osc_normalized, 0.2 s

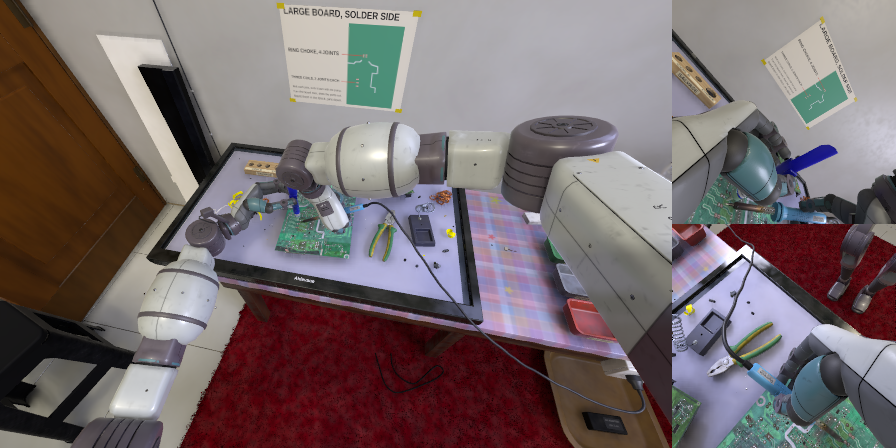R 752 -21 722, 66 -23 -72, -75 -27 -60, 13, tips 21 42 153, 30 75 154, 6 75 155. L 773 133 765, 9 -100 1, -100 -9 1, 23, tips 21 -37 153, 30 -82 154, 6 -79 154. Base. Head 0 52. Camera 229 0 1322, 62 0 -78, 0 -100 0

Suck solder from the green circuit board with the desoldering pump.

[-0.002, 0.003, -0.019, 0.000, 0.000, 0.000, 1.00, 0.000, 0.000, 0.000, 0.000, 0.000, 0.000, 0.000, 0.000, 0.000, -0.001, -0.005, -0.005, 0.008, 0.023, -0.001, 0.86, 0.000, 0.000, 0.000, 0.000, 0.000, 0.000, 0.000, 0.000, 0.000, 0.000, 0.000, 0.000, 0.000, 0.000]
